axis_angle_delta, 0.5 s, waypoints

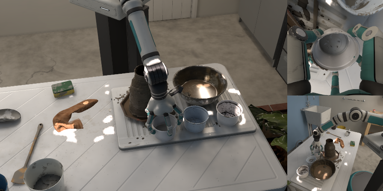R 412 625 67, -6 12 -99, 95 32 -2, 91, tips 0 -51 146, 51 -17 146, 32 44 146, -32 45 146, -51 -17 146. Camera 1215 1132 1051, -60 -45 -66, -59 81 -2

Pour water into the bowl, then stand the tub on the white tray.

position: 0.0 0.0 0.0; rotation: -0.02 0.97 -0.22 0.1; gripper: 9.7; thumb: 0.0 -0.4 0.0; index: 0.3 -0.1 0.0; middle: 0.2 0.2 0.0; ring: -0.2 0.2 0.0; little: -0.3 -0.2 0.0
